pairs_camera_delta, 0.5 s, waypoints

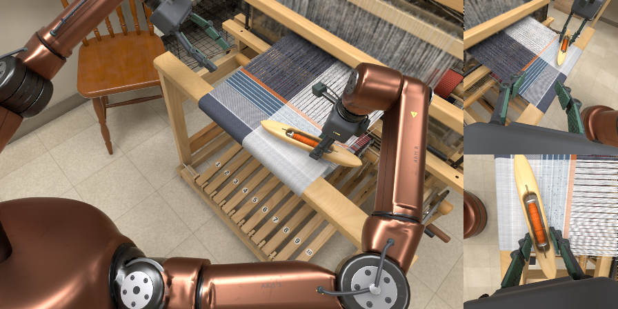R 232 -24 827, -10 38 92, 50 -78 38, 43. L -42 -269 845, 71 55 44, -38 83 -42, 76. Camera 1470, 1 -55 -84

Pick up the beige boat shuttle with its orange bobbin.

R: position x=-44 y=-74 z=-26 rotation rx=+0.1 ry=-0.8 rz=-2.0 grip=-9 | L: position x=+0 y=+0 z=+0
